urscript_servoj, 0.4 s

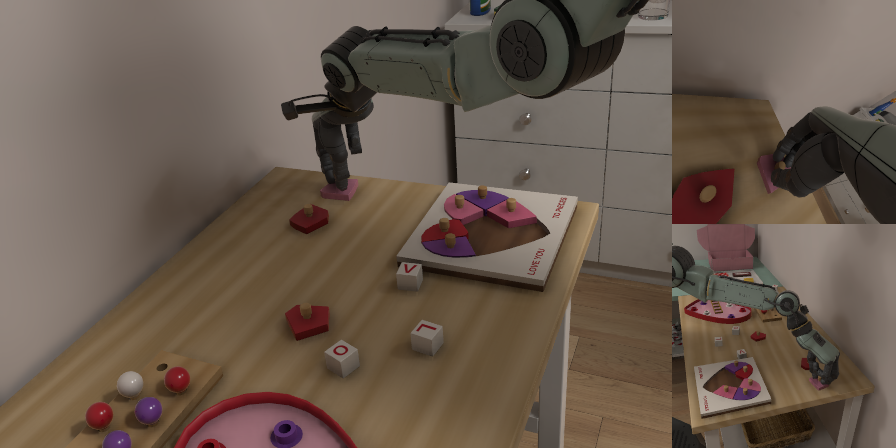R joints 12 25 58 -18 -49 31, 718 -169 32, 0 0 -100, 82 -58 0, 11, tips 20 39 149, 31 69 150, 8 71 150, -13 49 79. Torso joints 781. Base. Camera -21 588 561, 61 -61 -51, -75 -65 -13
servoj([0.2131, 0.4348, 1.0072, -0.3164, -0.8613, 0.5405])
rq_move(230)
set_thumb([0.020, 0.039, 0.149])
set_index([0.031, 0.069, 0.150])
set_middle([0.008, 0.071, 0.150])
set_ring([-0.013, 0.049, 0.079])
set_torso([0.781])
set_base([0.000, 0.000, 0.0000])

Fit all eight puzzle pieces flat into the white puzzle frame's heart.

servoj([0.2143, 0.4351, 1.0066, -0.3155, -0.8604, 0.5390])
rq_move(255)
set_thumb([0.020, 0.040, 0.149])
set_index([0.031, 0.065, 0.150])
set_middle([0.008, 0.062, 0.150])
set_ring([-0.014, 0.048, 0.079])
